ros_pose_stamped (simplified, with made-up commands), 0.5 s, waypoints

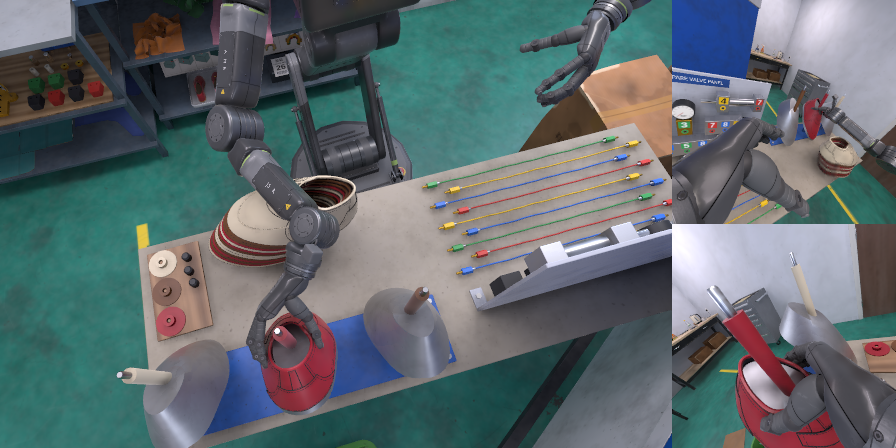R 711 -382 238, 88 -2 -47, -3 -100 -1, 85, tips 17 -4 124, 22 94 126, 5 98 125, -12 104 122, -28 109 99. L 392 218 378, -19 -83 -53, -96 26 -7, 96, tips 16 12 123, 21 -102 125, 3 -106 126, -13 -107 122, -27 -102 104. Base. Camera 808 -312 993, -37 10 -92, 33 94 -2
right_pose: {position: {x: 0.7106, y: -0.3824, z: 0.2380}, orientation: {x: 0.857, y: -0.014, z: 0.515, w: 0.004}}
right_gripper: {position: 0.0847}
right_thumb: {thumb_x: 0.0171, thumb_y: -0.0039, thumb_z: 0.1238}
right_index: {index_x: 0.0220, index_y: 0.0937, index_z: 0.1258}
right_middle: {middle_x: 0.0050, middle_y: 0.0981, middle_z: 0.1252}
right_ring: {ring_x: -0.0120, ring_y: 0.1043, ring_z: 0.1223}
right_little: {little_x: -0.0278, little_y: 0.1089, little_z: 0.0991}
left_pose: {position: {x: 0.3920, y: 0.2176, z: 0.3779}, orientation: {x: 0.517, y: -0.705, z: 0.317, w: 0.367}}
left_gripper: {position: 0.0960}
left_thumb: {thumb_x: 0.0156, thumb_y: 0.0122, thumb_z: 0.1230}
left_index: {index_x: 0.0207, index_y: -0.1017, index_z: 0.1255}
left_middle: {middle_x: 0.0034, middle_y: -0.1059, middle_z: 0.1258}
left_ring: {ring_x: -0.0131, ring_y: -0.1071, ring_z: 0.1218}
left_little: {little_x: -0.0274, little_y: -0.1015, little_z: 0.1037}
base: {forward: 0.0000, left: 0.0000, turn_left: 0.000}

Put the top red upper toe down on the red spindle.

right_pose: {position: {x: 0.7108, y: -0.3827, z: 0.2369}, orientation: {x: 0.858, y: -0.016, z: 0.513, w: 0.003}}
right_gripper: {position: 0.0960}
right_thumb: {thumb_x: 0.0150, thumb_y: -0.0250, thumb_z: 0.1164}
right_index: {index_x: 0.0211, index_y: 0.1165, index_z: 0.1186}
right_middle: {middle_x: 0.0039, middle_y: 0.1200, middle_z: 0.1170}
right_ring: {ring_x: -0.0121, ring_y: 0.1278, ring_z: 0.1068}
right_little: {little_x: -0.0300, little_y: 0.1229, little_z: 0.0861}
left_pose: {position: {x: 0.3922, y: 0.2173, z: 0.3780}, orientation: {x: 0.517, y: -0.706, z: 0.318, w: 0.366}}
left_thumb: {thumb_x: 0.0152, thumb_y: 0.0116, thumb_z: 0.1234}
left_index: {index_x: 0.0210, index_y: -0.1049, index_z: 0.1248}
left_middle: {middle_x: 0.0034, middle_y: -0.1061, middle_z: 0.1258}
left_ring: {ring_x: -0.0129, ring_y: -0.1063, ring_z: 0.1218}
left_little: {little_x: -0.0280, little_y: -0.1043, little_z: 0.1019}
base: {forward: 0.0000, left: 0.0001, turn_left: 0.000}
